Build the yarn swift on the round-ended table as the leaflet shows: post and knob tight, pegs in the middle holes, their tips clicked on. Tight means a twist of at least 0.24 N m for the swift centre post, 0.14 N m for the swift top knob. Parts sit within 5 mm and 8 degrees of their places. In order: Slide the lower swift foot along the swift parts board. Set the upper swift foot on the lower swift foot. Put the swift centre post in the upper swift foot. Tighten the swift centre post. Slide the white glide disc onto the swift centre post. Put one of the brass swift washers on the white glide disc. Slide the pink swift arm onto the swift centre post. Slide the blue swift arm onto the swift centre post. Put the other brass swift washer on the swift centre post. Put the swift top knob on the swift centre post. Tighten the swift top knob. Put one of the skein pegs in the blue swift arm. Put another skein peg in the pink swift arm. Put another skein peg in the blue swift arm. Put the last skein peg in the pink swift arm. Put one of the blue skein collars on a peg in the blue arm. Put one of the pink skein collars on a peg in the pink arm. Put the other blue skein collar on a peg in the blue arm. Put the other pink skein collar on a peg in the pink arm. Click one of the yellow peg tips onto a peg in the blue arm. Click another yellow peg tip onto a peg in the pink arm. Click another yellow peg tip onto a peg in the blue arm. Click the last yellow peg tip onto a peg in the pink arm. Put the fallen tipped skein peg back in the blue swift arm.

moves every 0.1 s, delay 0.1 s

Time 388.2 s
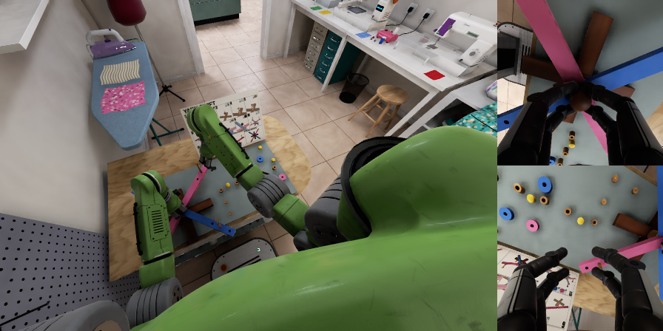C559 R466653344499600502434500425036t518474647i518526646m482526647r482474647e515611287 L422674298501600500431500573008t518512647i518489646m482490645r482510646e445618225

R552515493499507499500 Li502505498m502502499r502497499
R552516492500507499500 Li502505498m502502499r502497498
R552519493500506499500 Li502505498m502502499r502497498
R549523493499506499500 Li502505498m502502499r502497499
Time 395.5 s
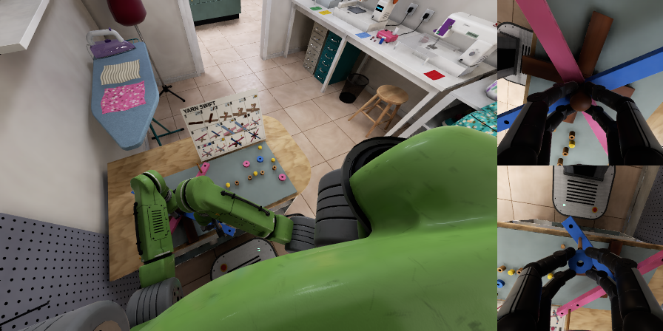C559 R467652282500600501417500444013t519486646i518515646m482515646r482486646e537617262 L421674299501600500431500573008t518513647i518489646m482490645r482510646e445618226

Ri501485494m501487495r501516493 Li502505498m502502499r502497498
Ri501485494m501486495r501516493 Li502505498m502502499r502497498
Ri501485494m502486495r501516494 Li502505499m502502500r502497499
R500500500i502485494m502486495r502516494 Li502506498m502503499r502496499
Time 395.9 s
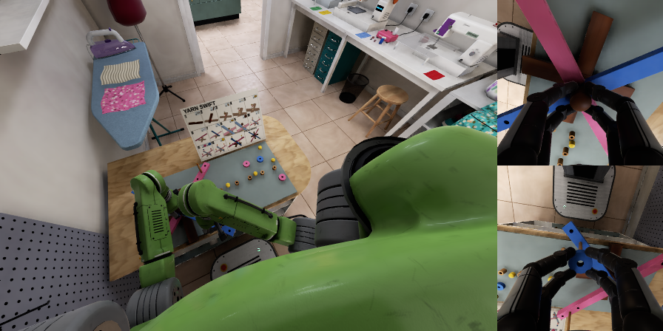C559 R468652281500600500417500444013t519486645i518515646m482516646r482486646e537618262 L422674299501600500431500573008t518512647i518489646m482490645r482510646e445618226

R500502499i502485494m502486495r502516494 Li502506498m502503499r502496499
R500505499i502485494m502486495r502516493 Li502505498m502503499r502496499
R500506499i502485494m502486495r502516493 Li502505498m502502499r502497499
R500505499i502485494m502486495r502516493 Li502505498m502502499r502497499
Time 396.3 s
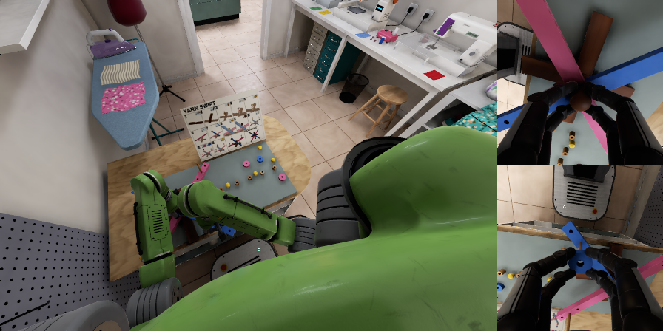C559 R468654281500600500417500444013t519486645i518515646m482516646r482486646e537619262 L422674299501600500431500573008t518513647i518489646m482490645r482510646e445618226

R501505499i502485494m502486494r502516493 Li502505498m502502499r502497499
R501505500i502485494m502486494r502516493 Li502505498m502502499r502497499
R501505500i502485494m502486494r502516493 Li502505498m502502499r502497499
R500505499i502485494m502486495r502516493 Li502505498m502502499r502497499
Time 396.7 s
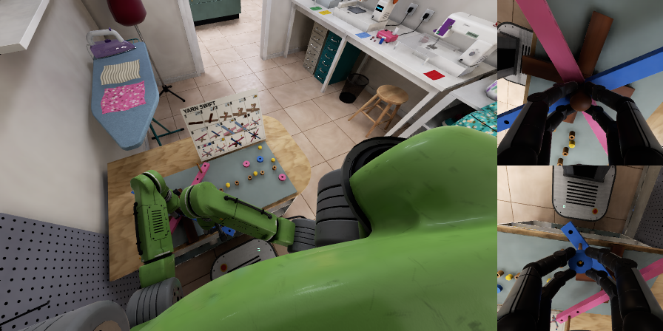C559 R468656281500600500417500444013t519486645i518515646m482515646r482486646e537621262 L421674299501600500431500573008t518513647i518489646m482490645r482510646e445618226

R500505499i502485494m502486495r502516493 Li502505498m502502500r502497499
R500504499i502485494m502486495r502516493 Li502505498m502502500r502497499
Ri502485494m502486495r502516494 Li502505498m502502499r502497499
R501501499i502485494m502486495r502516494 Li502505498m502503499r502497499
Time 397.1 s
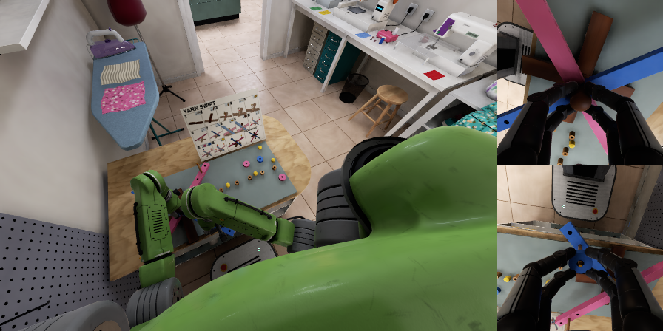C559 R468658281500600500417500444013t519487645i518515646m482516646r482486646e537622262 L422674299501600500431500573008t518513647i518489646m482490646r482510646e445618226

Ri502485494m502486494r502516493 Li502505498m502502499r502497499
Ri502485494m502486494r502516493 Li502505498m502502499r502497499
R500502500i502485494m502486495r502516493 Li502505498m502502499r502497499
R500512500i502485494m502486495r502516493 Li502505498m502502499r502497499
